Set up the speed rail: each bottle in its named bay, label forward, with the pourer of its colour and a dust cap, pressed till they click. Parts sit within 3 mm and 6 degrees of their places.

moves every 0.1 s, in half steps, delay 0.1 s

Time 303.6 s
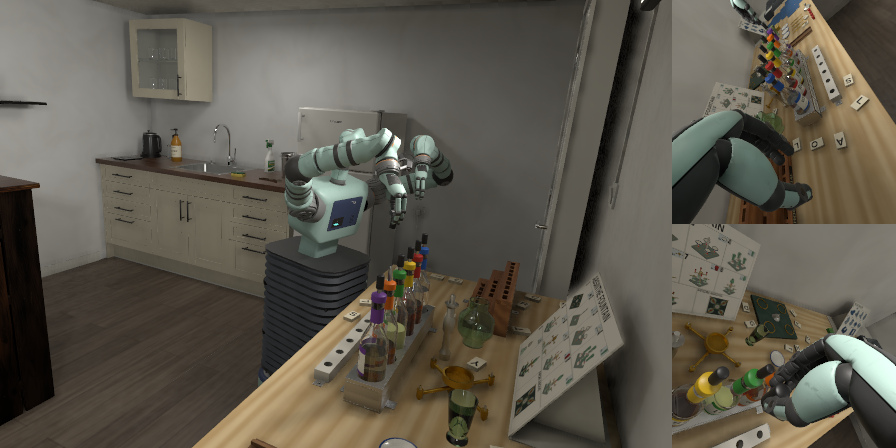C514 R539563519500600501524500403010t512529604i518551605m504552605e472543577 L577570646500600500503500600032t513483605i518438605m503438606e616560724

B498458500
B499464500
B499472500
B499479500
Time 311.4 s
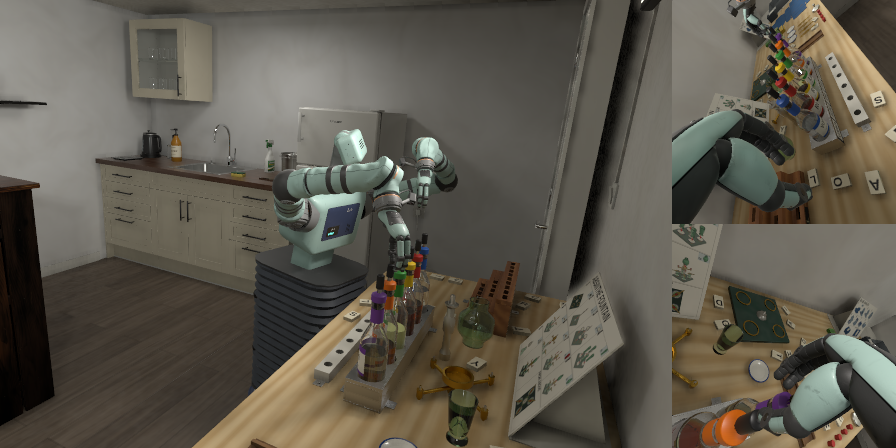C514 R540578480500600502524502403032t512517604i518562605m503562605e472550540 L577570614500600500502500600032t513483605i518438605m503438606e616560691

R478456511t500495501i499503500m500503500
R452448522t500491499i499509500m500509500
R427454526t500487499i500514500m500514500
R414464517t500485499i500517500m500517500
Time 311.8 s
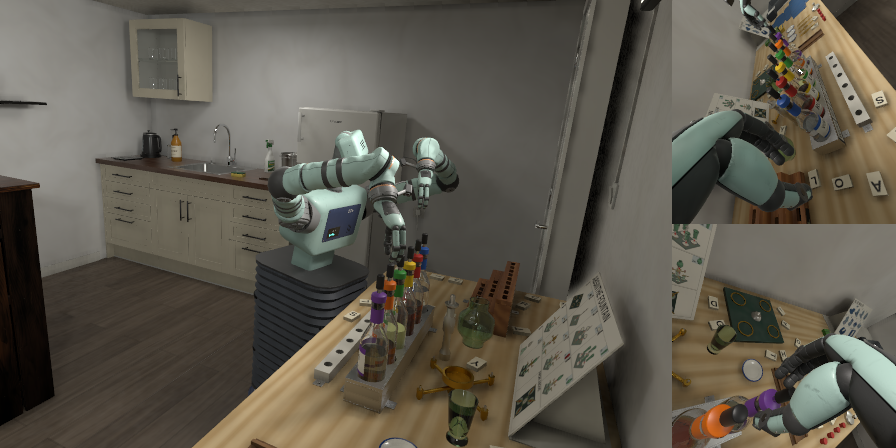C514 R533570482500600500524500403044t513510605i517567605m503567605e463547542 L577570613500600500503500600032t513483605i518438605m503438606e616559691

R417472506t500485500i500513501m500516500
R438482498i500508500
R461486498i500504500
R482490501
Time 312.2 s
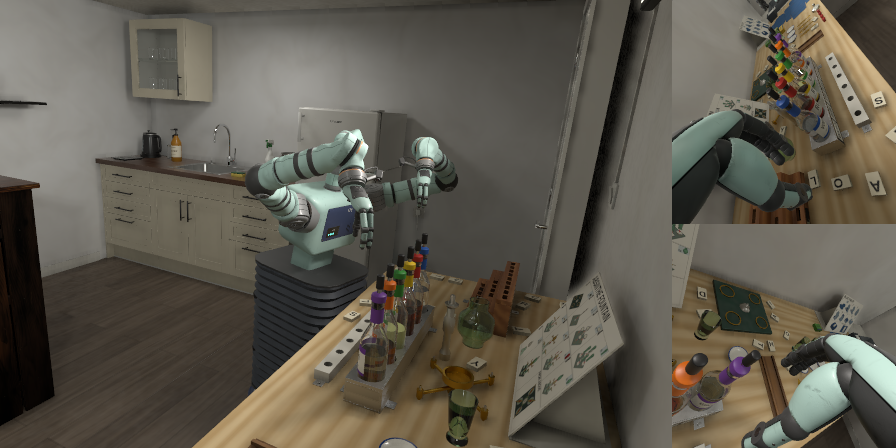C514 R517565482500600500524500403078t513494604i518583606m503585606e452548543 L576570613500600500502500600032t513483605i518438605m503438606e616560691

Ri500503499
R499496505
hold
hold
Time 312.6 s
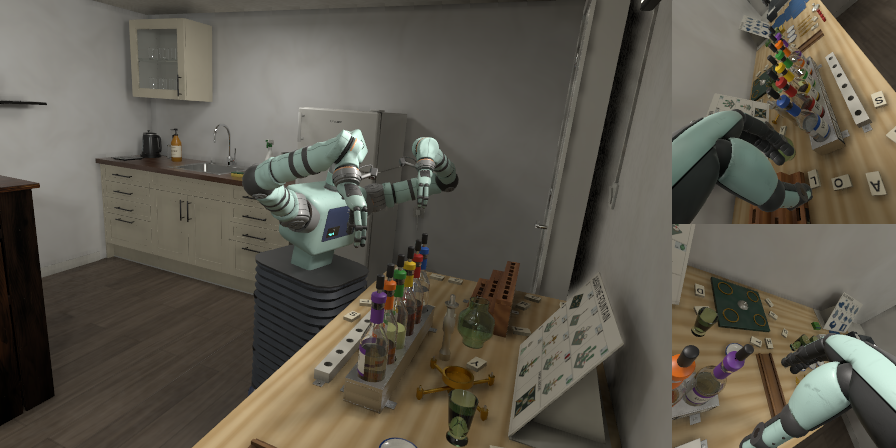C514 R516565483500600500524500403079t513493604i518584606m503586605e452548544 L577570614500600500503500600032t513483605i518438605m503438606e616560691

hold
hold
hold
hold
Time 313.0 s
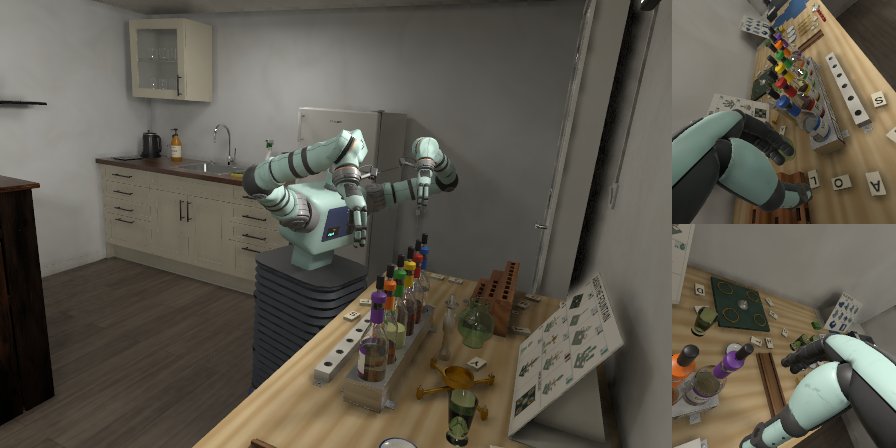C514 R516565482500600500524500403079t513493604i518583606m503586605e452548544 L577570613500600500503500600032t513483605i518438605m503438606e616560691

hold
hold
hold
hold
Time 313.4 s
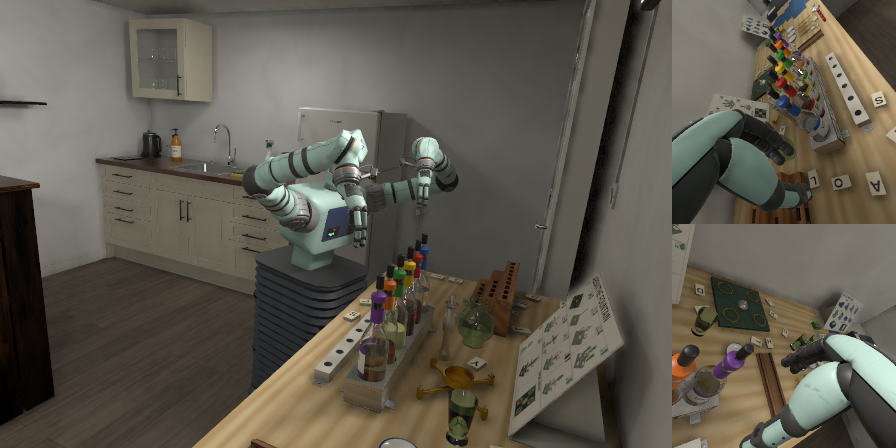C514 R516565482500600500524500403079t513493604i518583606m503586605e452548544 L577570613500600500503500600032t513483605i518438605m503438606e616560691

done
